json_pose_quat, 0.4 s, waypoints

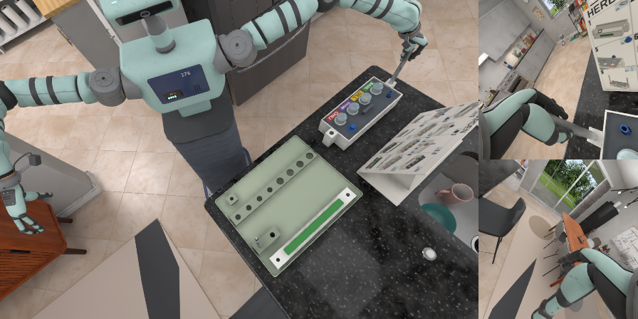R 415 -438 1315, 1 0 -100, 98 -18 1, 81, tips 13 -10 103, 18 89 104, 3 90 105. L 127 874 1142, 0 -4 -100, -16 -99 4, 15, tips 13 -19 105, 20 -46 106, 4 -48 106. Base. Camera 715 137 1904, -44 -1 -90, 25 96 -13
{"right": {"position": [0.415, -0.438, 1.315], "rotation": [0.003, 0.768, 0.641, 0.002], "gripper": 0.081, "thumb": [0.013, -0.010, 0.103], "index": [0.018, 0.089, 0.104], "middle": [0.003, 0.090, 0.105]}, "left": {"position": [0.127, 0.874, 1.142], "rotation": [0.020, 0.996, -0.082, 0.000], "gripper": 0.015, "thumb": [0.013, -0.019, 0.105], "index": [0.020, -0.046, 0.106], "middle": [0.004, -0.048, 0.106]}, "base": [0.000, 0.000, 0.000]}

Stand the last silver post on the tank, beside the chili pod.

{"left": {"position": [0.126, 0.872, 1.209], "gripper": 0.049, "thumb": [0.013, -0.006, 0.105], "index": [0.020, -0.068, 0.106], "middle": [0.006, -0.068, 0.106]}}
